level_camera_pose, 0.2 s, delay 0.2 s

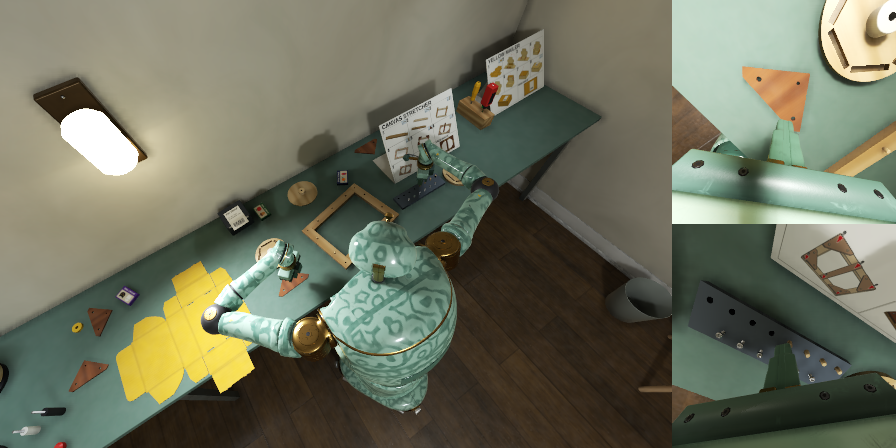R 294 1164 897, -1 100 0, 25 1 97, 0. L -272 1144 446, 0 100 -1, 26 1 97, 0. Base. Camera 1999, -8 86 51, 100 9 0
R574791474499600500525501597000 L432786362500600499526501597000 B500500500

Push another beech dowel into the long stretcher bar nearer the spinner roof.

R575793476500600500525500597001
